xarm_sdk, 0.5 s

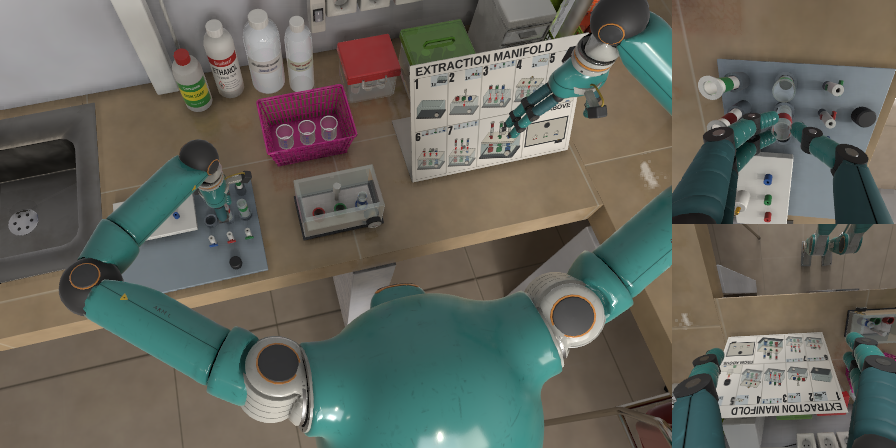R 386 -334 386, 0 1 -100, 0 100 1, 126, tips 0 -75 146, 12 74 147, -12 74 147. L 505 299 78, 4 -1 -100, -100 0 -4, 13, tips 0 15 145, 12 -14 147, -12 -15 147. Base. Camera -47 169 1156, 38 -10 -92, -23 -97 1
right.set_servo_cartesian([386.3, -333.5, 385.9, 179.5, -0.1, 180.0])
right.set_gripper_position(850)
right.move_thumb(0.0, -74.9, 145.6)
right.move_index(11.5, 73.6, 146.7)
right.move_middle(-11.5, 73.6, 146.7)
left.set_servo_cartesian([504.7, 298.7, 78.0, -177.6, -0.5, -89.9])
left.set_gripper_position(85)
left.move_thumb(0.0, 15.3, 145.2)
left.move_index(11.5, -13.7, 146.5)
left.move_middle(-11.5, -14.9, 146.9)
base.move(0.0, 0.0, 0.0)

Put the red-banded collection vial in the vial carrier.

right.set_servo_cartesian([386.0, -333.4, 386.1, 179.5, -0.1, 180.0])
left.set_servo_cartesian([497.3, 270.8, 168.3, -177.4, -0.6, -96.3])
left.set_gripper_position(0)
left.move_thumb(0.0, 8.5, 142.7)
left.move_index(11.5, -9.4, 145.2)
left.move_middle(-11.5, -9.5, 145.3)
